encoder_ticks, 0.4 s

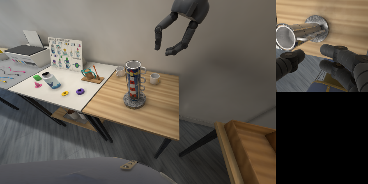R joints 132 30 -90 117 -69 42 -83, 553 51 1174, -3 30 -95, 7 -95 -30, 26, tips 0 -43 177, 15 6 175, -15 6 175. Torso joints 514. Camera 131 25 1331, 65 25 -72, 35 -94 0
3546,2385,1019,3375,1261,2524,1105,26,0,-43,177,15,6,175,-15,6,175,514

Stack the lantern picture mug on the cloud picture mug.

done
